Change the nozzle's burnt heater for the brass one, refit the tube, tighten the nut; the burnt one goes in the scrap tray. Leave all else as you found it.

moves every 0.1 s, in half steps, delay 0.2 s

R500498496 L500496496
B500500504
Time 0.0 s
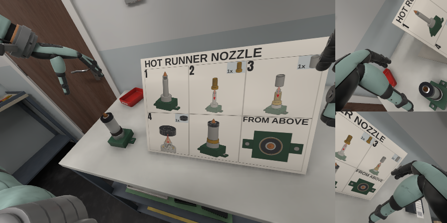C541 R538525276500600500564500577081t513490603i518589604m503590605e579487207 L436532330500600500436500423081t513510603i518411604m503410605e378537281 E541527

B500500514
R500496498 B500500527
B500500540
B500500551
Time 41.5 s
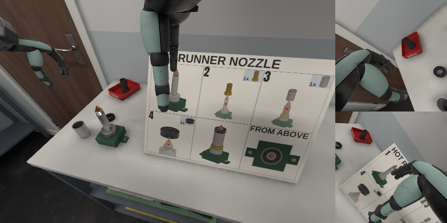C544 R497523288500600500500500600081t513490603i518589604m503590605e572486260 L416544327500600500500500400051t513493605i518429606m503429605e377533250 E499525

hold
hold
hold
hold
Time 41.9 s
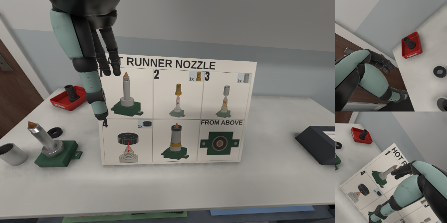C542 R483524285500600500478500598081t513490603i518589604m503590605e563486275 L396544306500600500522500402051t513493605i518429606m503429605e374534222 E486524

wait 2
B500499501
B498494504
B494486510
B489476517
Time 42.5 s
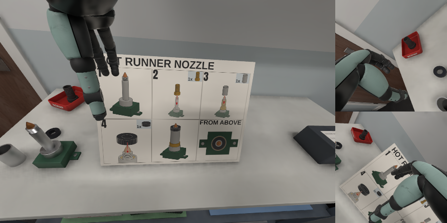C542 R483524285500600500478500597081t513490603i518589604m503590605e563486275 L396544306500600500522500402051t513493605i518429606m503429605e375534222 E486524

B486467523
B483459529
B480452533
B478446537
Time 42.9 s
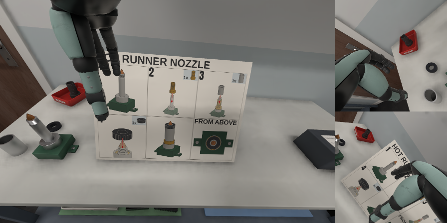C542 R484524285500600500478500597081t513490603i518589604m503590605e563486275 L397544305500600500522500402051t513493605i518429606m503429605e373534224 E486524

B477442540
B476440542
B476439542
B476439542
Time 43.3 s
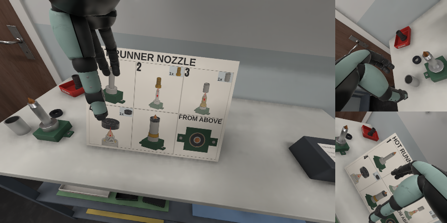C542 R484524285500600500478500597081t513490603i518589604m503590605e561486275 L396544306500600500522500402051t513493605i518429606m503429605e372534225 E486524

B477442540
B478446537
B480451534
B483458529
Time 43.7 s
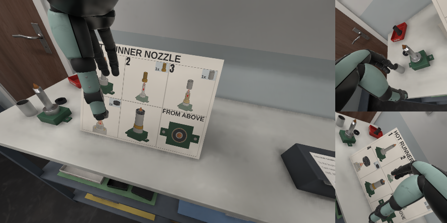C542 R483524285500600500478500597081t513490603i518589604m503590605e560486276 L396544306500600500522500402051t513493605i518429606m503429605e371534225 E486524

B486467523
B490475518
B494484511
hold
